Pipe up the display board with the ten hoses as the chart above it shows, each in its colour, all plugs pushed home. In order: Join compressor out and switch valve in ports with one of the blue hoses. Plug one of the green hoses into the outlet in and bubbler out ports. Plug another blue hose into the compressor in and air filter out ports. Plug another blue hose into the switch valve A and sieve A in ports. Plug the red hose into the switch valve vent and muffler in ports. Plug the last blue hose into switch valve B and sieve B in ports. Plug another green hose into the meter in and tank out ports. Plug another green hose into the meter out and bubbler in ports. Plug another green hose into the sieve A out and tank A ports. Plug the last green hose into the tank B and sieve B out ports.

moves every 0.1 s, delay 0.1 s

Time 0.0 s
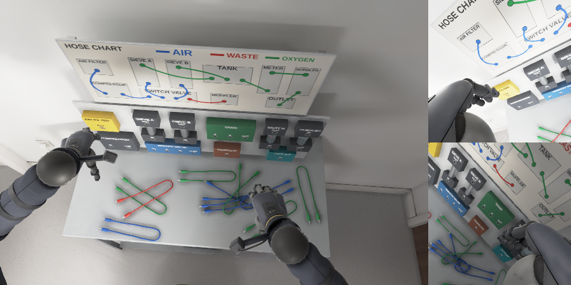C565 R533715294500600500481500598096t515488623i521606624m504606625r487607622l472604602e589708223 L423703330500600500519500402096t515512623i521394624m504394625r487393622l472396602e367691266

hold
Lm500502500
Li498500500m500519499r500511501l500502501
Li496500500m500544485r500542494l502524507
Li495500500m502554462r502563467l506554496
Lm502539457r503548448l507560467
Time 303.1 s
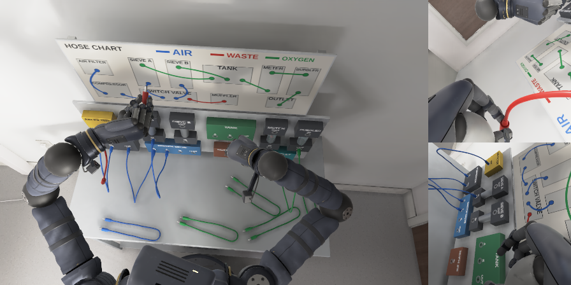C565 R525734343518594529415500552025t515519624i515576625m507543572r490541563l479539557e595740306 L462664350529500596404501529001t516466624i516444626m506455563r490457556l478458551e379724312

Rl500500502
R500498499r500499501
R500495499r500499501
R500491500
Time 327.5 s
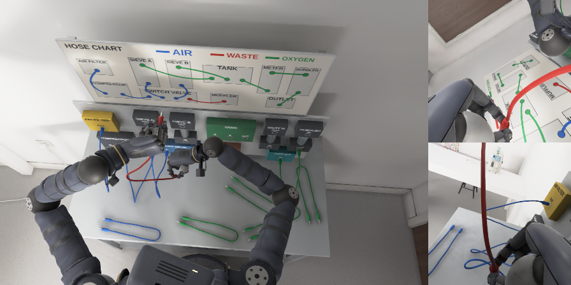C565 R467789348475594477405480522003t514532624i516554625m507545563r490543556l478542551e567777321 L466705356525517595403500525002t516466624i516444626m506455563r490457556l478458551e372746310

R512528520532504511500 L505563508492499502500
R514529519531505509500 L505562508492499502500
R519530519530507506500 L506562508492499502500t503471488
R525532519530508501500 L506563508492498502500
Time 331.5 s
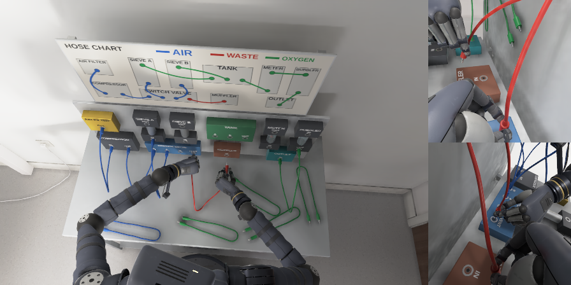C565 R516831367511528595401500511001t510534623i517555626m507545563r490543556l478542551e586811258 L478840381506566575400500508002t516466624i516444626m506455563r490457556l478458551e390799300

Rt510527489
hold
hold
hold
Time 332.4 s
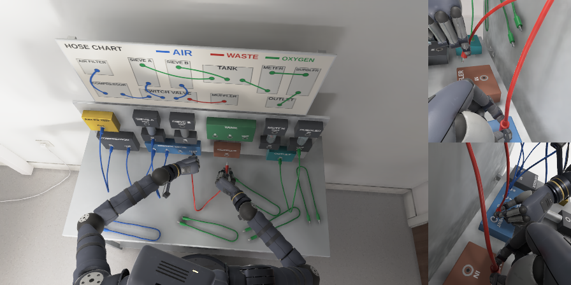C565 R516831367511528595401500511002t512534623i517555626m507545563r490543556l478542551e586811258 L479839382506566575400500508002t516466624i516444626m506455563r490457556l478458551e390799301

Rt510528488i506471484 L500500504
L500500504
hold
hold
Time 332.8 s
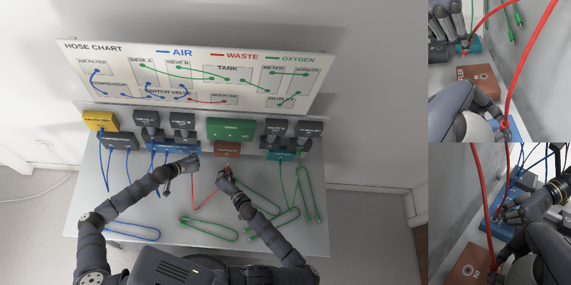C565 R516831367511528595401500511002t518533624i516555625m507545563r490543556l478542551e586811258 L479839383506566575400500508002t516466624i516444626m506455563r490457556l478458551e391799301

hold
Rt500529487i506472485
hold
L500500500
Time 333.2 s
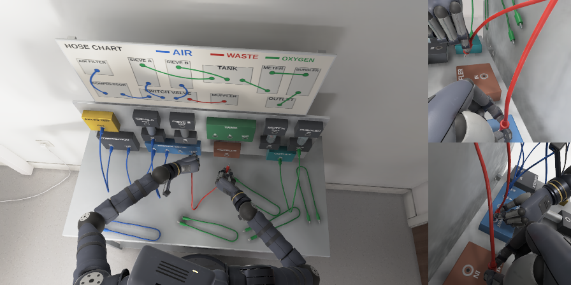C565 R516831367511528595401500511002t521533624i516554625m507545563r490543556l478542551e586811258 L479839383506566575400500508002t516466624i516444626m506455563r490457556l478458551e391799301

L500500500502500499500
Rt498529488 L499501500503501499500
L498501503502501500500
L498500507
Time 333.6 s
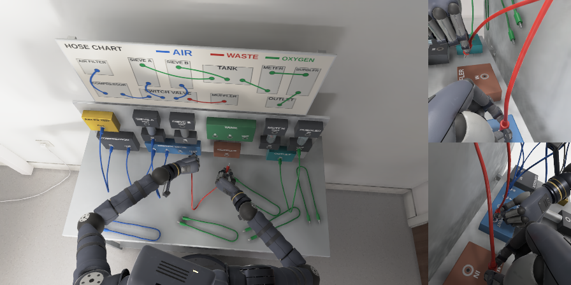C565 R516831367511528595401500511002t521533624i516554625m507545563r490543556l478542551e586811258 L479840383507564576400500509002t516466624i516444626m506455563r490457556l478458551e390799301

L499500509
Rt497529488i506471485 L498500510
L498501511
L497500512501499500500
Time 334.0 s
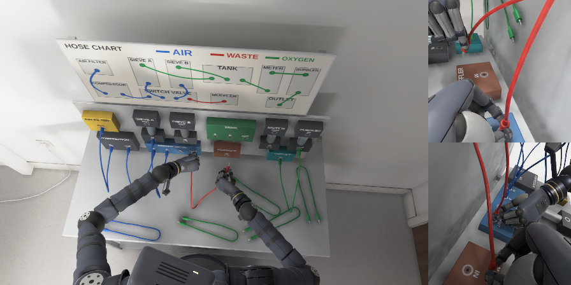C565 R516830366511528595401500511002t518533624i516555626m507545563r490543556l478542551e586811258 L479840385508565576400500510001t517466624i516444626m506455563r490457556l478458551e391798303

L497500513t502472488
Rt500528488i506469483 L497500514
L497500514t501471487
L498501509
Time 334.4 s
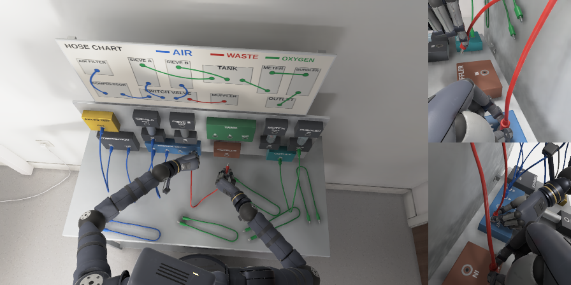C565 R516830366511527596401500511002t515534624i516555626m507545563r490543556l478542551e586811258 L479839387508564576400500510001t517466624i516444626m506455563r490457556l478458551e392797303

L498500504
Rt506527488 L500500500500500500500
L500500499
L500500498
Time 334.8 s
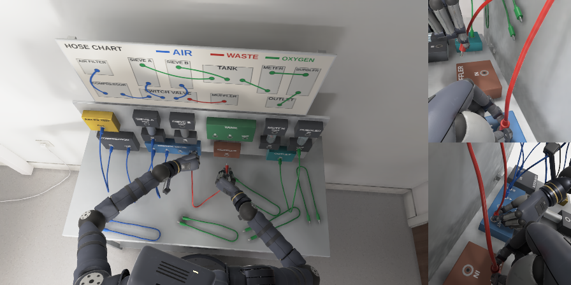C565 R516831367511528595401500511001t510534623i517555626m507545563r490543556l478542551e586811258 L479839386508564576400500510001t517466624i516444626m506455563r490457556l478458551e391797303

Rt510527489
hold
hold
hold
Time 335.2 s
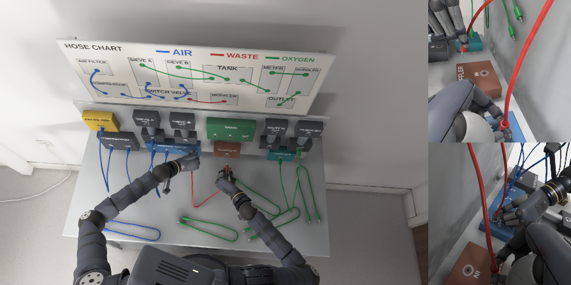C565 R516831367511528595401500511001t511534623i517555626m507545563r490543556l478542551e586811258 L479840386507564576400500510002t516466624i516444626m506455563r490457556l478458551e391798303

hold
Rt510527489i505470484
hold
Rt511528488
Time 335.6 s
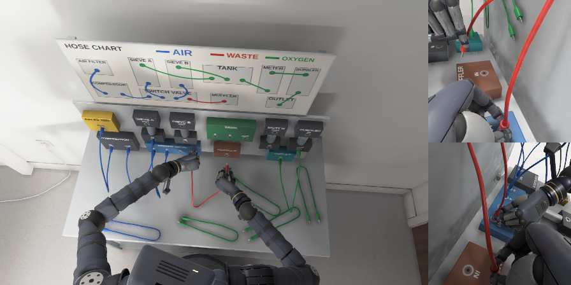C565 R516831367511528595401500511002t512534623i517555626m507545563r490543556l478542551e586811258 L479840386507564576400500510002t516466624i516444626m506455563r490457556l478458551e391798303

hold
hold
hold
Lt504471487
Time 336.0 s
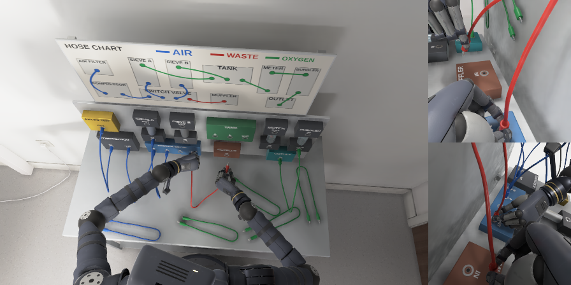C565 R516831367511528595401500511002t518533624i517555626m507545563r490543556l478542551e586811258 L479840386507564576400500510002t516466624i516444626m506455563r490457556l478458551e391798303

Rt502529488
hold
hold
Rt499528488i506471484
hold
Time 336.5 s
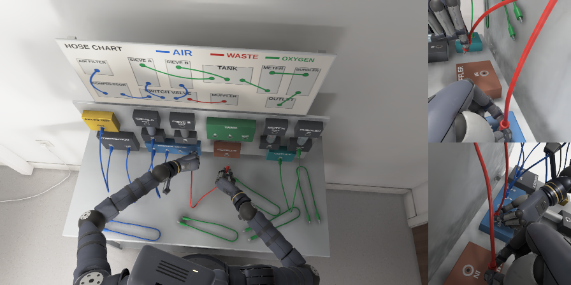C565 R516831367511528595401500511002t521533624i516555625m507545563r490543556l478542551e586811258 L479840386507564576400500510002t516466624i516444626m506455563r490457556l478458551e391798303

hold
Lt502484495i503516494
Rt498528488 Lt500499500i500501500
Lt500501500i500499500
Lt500502499i499498499
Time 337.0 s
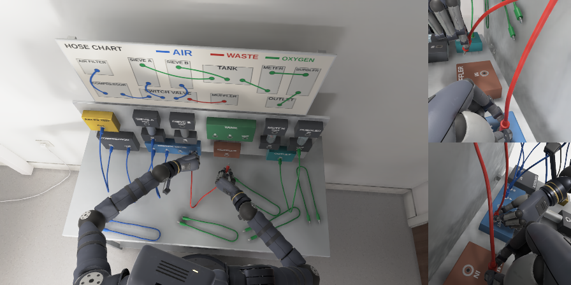C565 R516831367511528595401500511002t520533624i516555625m507545563r490543556l478542551e586811258 L479840386507564576400500510004t516468624i516443626m506455563r490457556l478458551e391798303

Lt500503499i499497499
Lt500507500i499491500m500500502r500501502l500501501
Lt500509501i499488500m500503504r501503503l501503503
Rt497528488i506470484 Lt500505501m500500505r500502506l500501504
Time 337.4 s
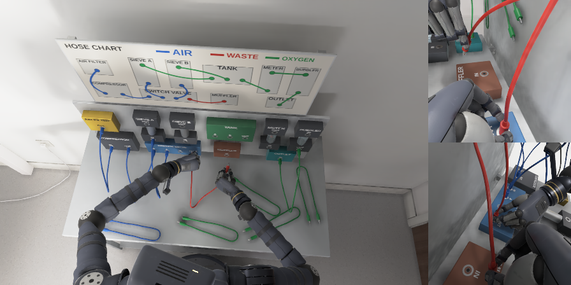C565 R516831367511528595401500511002t519533624i516555625m507545563r490543556l478542551e586811258 L479840386507564576400500510013t516473624i515436626m506455564r490458557l478459552e391798302

Li500496500m500500504r500501504l500501503
Lm500498505l500499504
Lm500500506r500500502
Lr500500502
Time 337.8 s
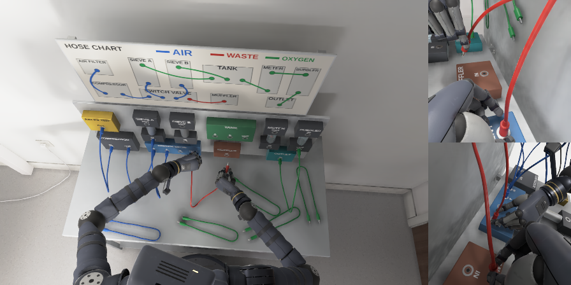C565 R516831367511528595401500511002t514533624i516555626m507545563r490543556l478542551e586811258 L479840386507564576400500510019t516477625i515429626m506456570r490460562l478460557e391798302

L500498499r500500502l500500501
Rt505527488i506470483 L500495498m500500501r500500502
L499490495r500500502
L498484492r500500502l501501501
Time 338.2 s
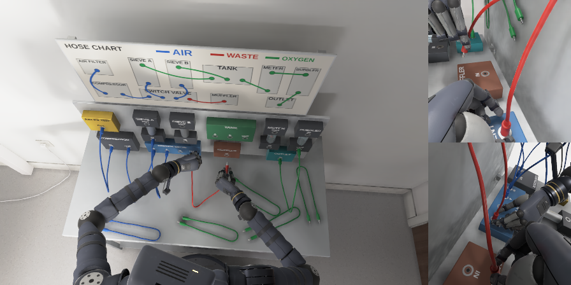C565 R516831367511528595401500511002t510533623i517554625m507545563r490543556l478542551e586811258 L479838385507564576400500510019t516477625i515429626m506456574r490460564l478460558e390798302

Rt509528488 L495477489
L492471486
R500499500499499500500t510529488i505472484 L487467481498500500500l500500501
R500498501497497500500 L480464476497500501500
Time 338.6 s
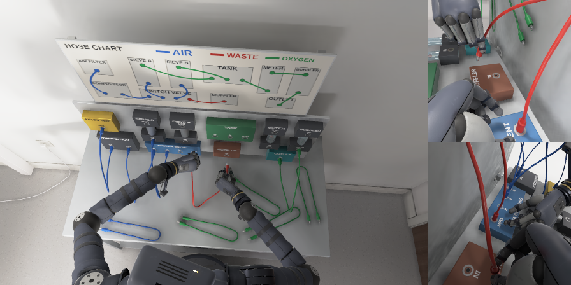C565 R516831367511528595401500511002t510533623i517554625m507545563r490543556l478542551e586811258 L476828380507564576400500510019t516477625i515429626m506456574r490460566l479461559e384795300

R500496502493493501500 L473462473495500501500
R501495502488489501500t511529488i505472485 L466462470493500501500
R503496503486488500500 L463464470492500501500
R504497503486489499500e526446539 L464468471492500501500
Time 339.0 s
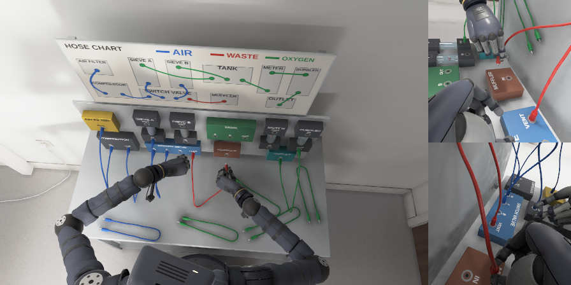C565 R516830367502537593400500502002t511533623i517554625m507545563r490543556l478542551e595800268 L466813369507569572400500509019t516477625i515429626m506456574r490460566l478461560e373789297

R503497503488490499500e517450535 L464469472492501501500
R502497502490492500500 L462467471491501501500
R504498502493495500500 L459464468491500501500
R503500501496497500500 L457463466490500501500
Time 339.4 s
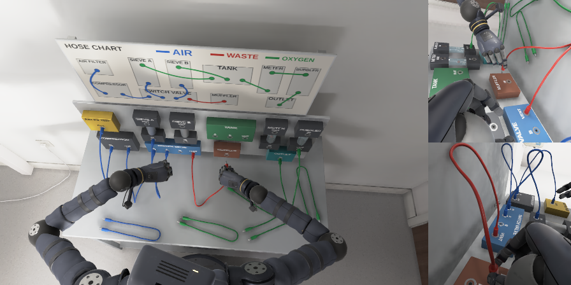C565 R516829368489553584401500487003t516532624i516554625m507545563r490543556l478542551e603779283 L450800356506577564401500510019t516477625i515429626m506456574r490460566l478461560e358777289

L457462466490500501500
L457462466490501501500
L458463467490501501500
L462467471491500501500
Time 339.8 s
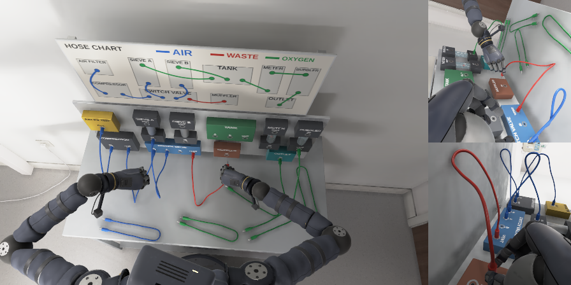C565 R517829368487555582401500485002t519532624i516554625m507545563r490543556l478542551e604774286 L432784341505585553401499511019t516477625i515429626m506456574r490460566l478461560e346763274

Rt501529487 L468472475492500500500
L477479482494500500500
L485486489496500500500
R500500500 L492494495
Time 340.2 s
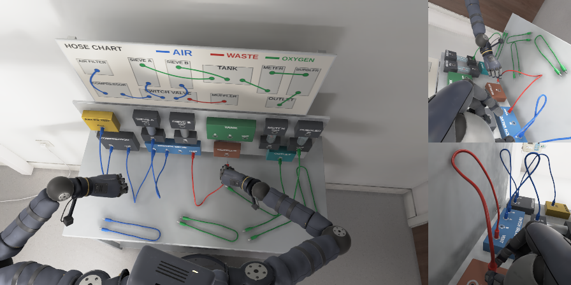C565 R517829368487555582401500485002t519533624i516554625m507545563r490543556l478542551e604774286 L417772329505590543401500511019t516477625i515429626m506456574r490460566l478461560e341753260

Rt500529488 L497498499
hold
hold
hold
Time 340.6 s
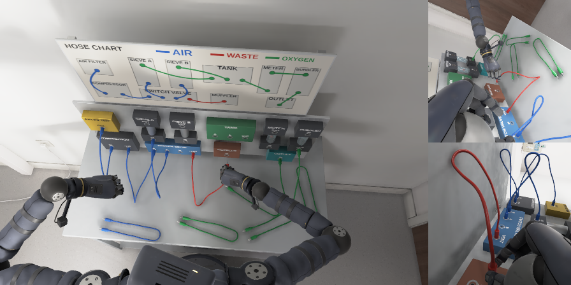C565 R517829368487555582401500485002t518533624i516554625m507545563r490543556l478542551e604774286 L416771328505591542401500511019t516477625i515429626m506456574r490460566l478461560e340753259

R499504503500501500500
R498509507499502499500
R497515510499502499500t499529487
R497518513499503500500
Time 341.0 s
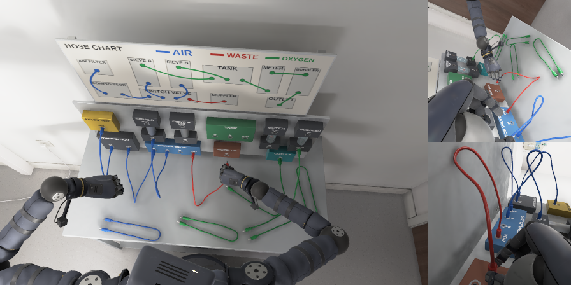C565 R517831370489556582401500486002t518533624i516554625m507545563r490543556l478542551e603776287 L416771328505591542401500511019t516477625i515429626m506456574r490460566l478461560e340753259

R498517515499503500500
R499512514499502500500
R500506511
R500502508
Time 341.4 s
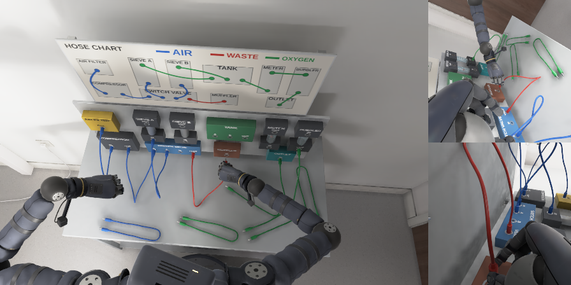C565 R516838376492557581400500490002t515533624i516555625m507545563r490543556l478542551e598781291 L416771328505591542401500511019t516477625i515429626m506456574r490460566l478461560e340753259

R501501505
R501500504
hold
R500500501
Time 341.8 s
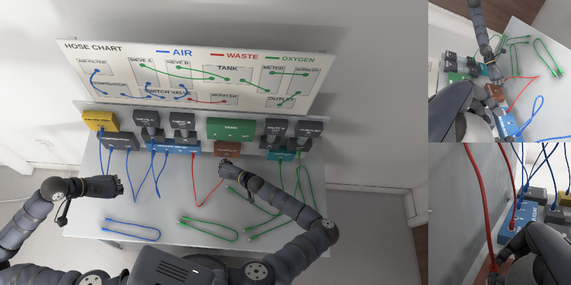C565 R516839379492557582400500490002t515533624i516555625m507545563r490543556l478542551e597779293 L416771328505591542401500511019t516477625i515429626m506456574r490460566l478461560e340753259

hold
hold
R497500498499505501500
R496500498497511501500
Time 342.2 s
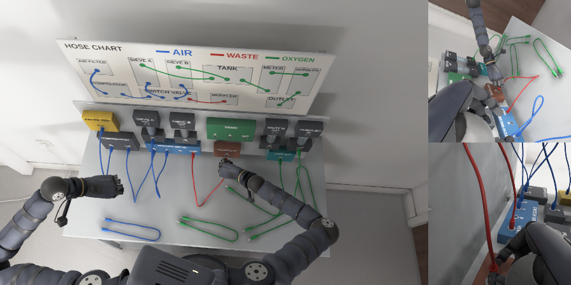C565 R516839379492557582400500490002t514533624i516555625m507545563r490543556l478542551e597779293 L416771328505591542401500511019t516477625i515429626m506456574r490460566l478461560e340753259

R500501498497511500500
R502499500499506500500t504528488i506471484
hold
hold
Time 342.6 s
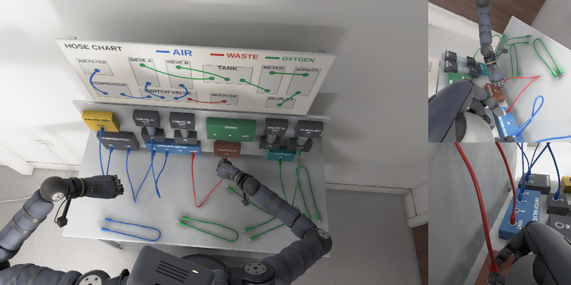C565 R516839378502560580400499503002t514533624i516555625m507545563r490543556l478542551e594791287 L416771328505591542401500511019t516477625i515429626m506456574r490460566l478461560e340753259

hold
hold
hold
R499500501
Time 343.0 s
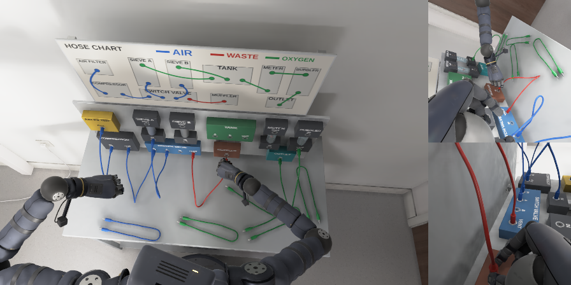C565 R516839378502560580400499503002t514533624i516555625m507545563r490543556l478542551e594791287 L416771328505591542401500511019t516477625i515429626m506456574r490460566l478461560e340753259

R500500503
R500500504
R500500504t505528488
R500500503
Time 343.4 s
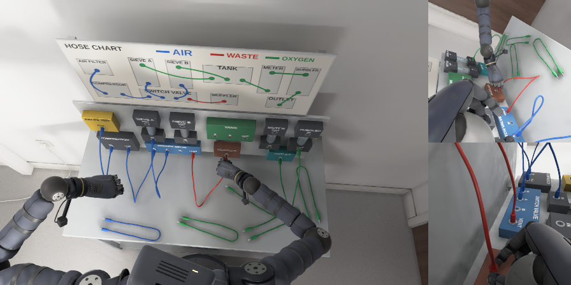C565 R516839380502560580400499503002t514533624i516555625m507545563r490543556l478542551e594791288 L416771328505591542401500511019t516477625i515429626m506456574r490460566l478461560e340753259

R501500503
hold
hold
hold
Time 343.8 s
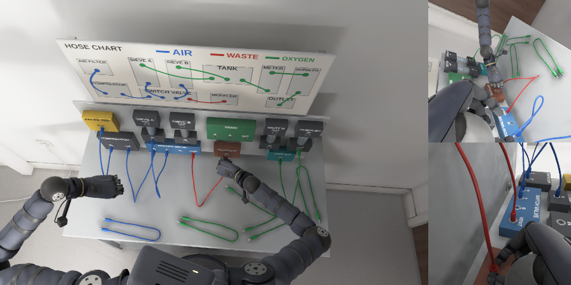C565 R516839380502560580400499503002t515533624i516555625m507545563r490543556l478542551e594791288 L416771328505591542401500511019t516477625i515429626m506456574r490460566l478461560e340753259

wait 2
R502500503
R503500506
R502500508501500499500
R502500509
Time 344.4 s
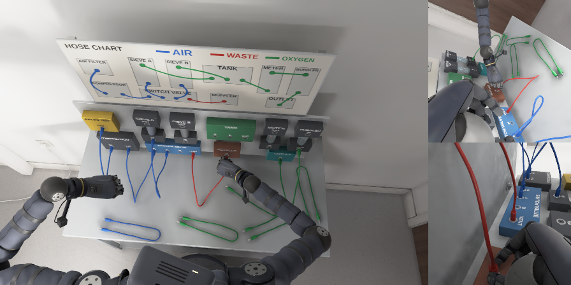C565 R516839381501560580400499503002t515533624i516555625m507545563r490543556l478542551e594790289 L416771328505591542401500511019t516477625i515429626m506456574r490460566l478461560e340753259

R503501510
R504500511
R505500512
R504501513
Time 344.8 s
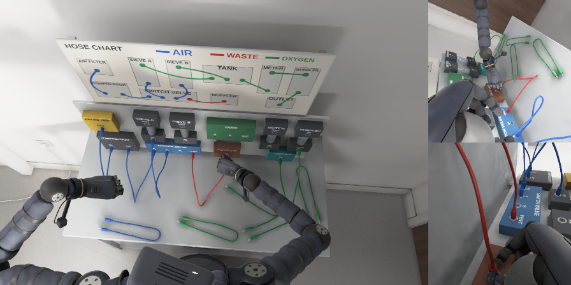C565 R516839383502560580400500502002t517533624i517554625m507545563r490543556l478542551e593789291 L416771327505591542401500511019t516477625i515429626m506456574r490460566l478461560e340753259

L501501504
R504501511
R502501503
R501500498500500500500
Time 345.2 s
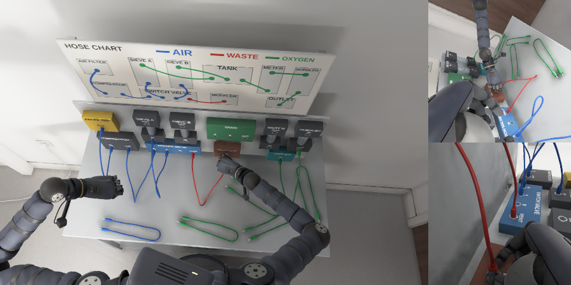C565 R516839384502560580400500502002t517533624i517554625m507545563r490543556l478542551e593789292 L416771328505591542401500511019t516477625i515429626m506456574r490460566l478461560e340753259

R500500498
R500500498
R500500497
hold
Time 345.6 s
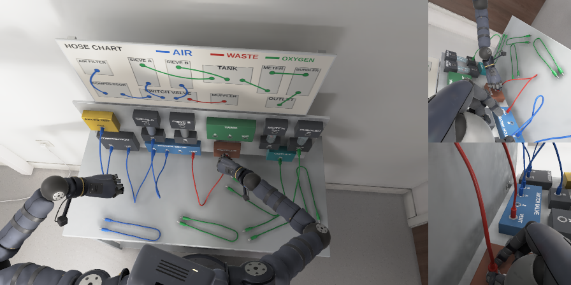C565 R516839383501560580400500502002t517533624i516554625m507545563r490543556l478542551e593789291 L416771329505591542401500511019t516477625i515429626m506456574r490460566l478461560e340753260

R500500498
hold
Rt502522492i504478490
Rt500508498i501492497
Rt500499500i500501500
Rt500498500i500502500
Rt501497500i500502500
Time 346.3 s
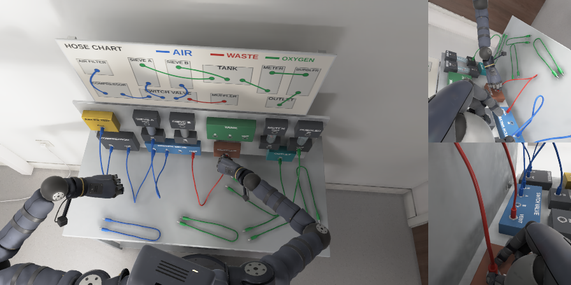C565 R516839383502560580400500502005t516531624i516557626m507545563r490543556l478542551e593789291 L416771328505591542401500511019t516477625i515429626m506456574r490460566l478461560e340753260

Rt500496500i499503500
Rt500490500i499514499m500498503r500498504l500498503
Rt499494500i499512500m500499504l500499503
Rm500499507r500498507l501498505
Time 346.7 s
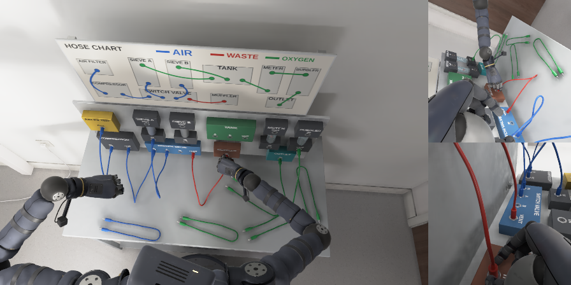C565 R516839383502560580400500502016t516523624i515565625m507544565r490542558l478541552e593789290 L416771328505591542401500511019t516477625i515429626m506456574r490460566l478461560e340753260

Rt499501500m500500506r500500504l501499503
Rm499500506r500500502
Rm499500502r500500502l500500502
R500499500m500500502r500499503
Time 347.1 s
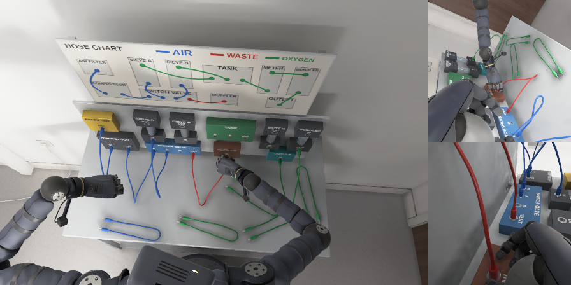C565 R516839383502560580400500502019t515523624i515570626m506543572r490541563l479540556e593789290 L416771328505591542401500511019t516477625i515429626m506456574r490460566l478461560e340753260

R500497499r500500502l500500502
R500493497r500500502l500500502
R500487493
R501481490
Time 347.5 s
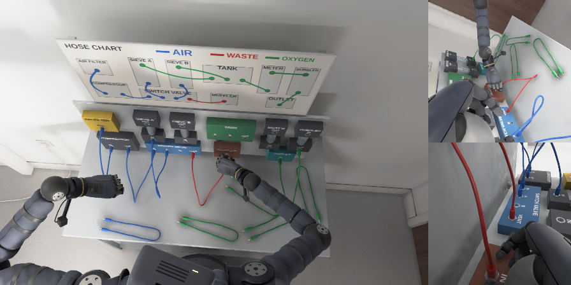C565 R516837382502560580400500502019t515523624i515570626m507543573r490540566l478540559e594788289 L416771328505591542401500511019t516477625i515429626m506456574r490460566l478461560e340753260

R503474486
R506467482499500500500
R508461476496499500500
R510456472494497501500
